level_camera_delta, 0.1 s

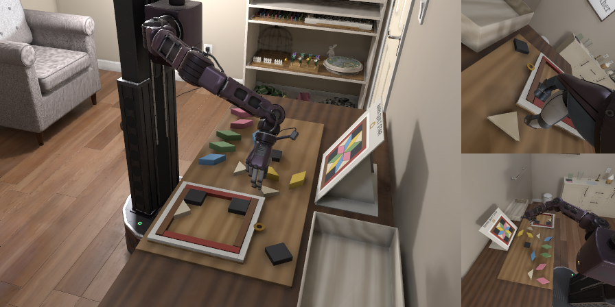R 117 744 1016, 1 100 3, -41 3 -91, 41, tips 13 12 104, 20 67 106, 5 66 105, -9 34 55, -18 33 49. Base. Camera 824, 2 54 84, 100 -3 0

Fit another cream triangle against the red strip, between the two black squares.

R521511519498506501501t499499500i500500500m500502500r501500501l500500500 B500500500
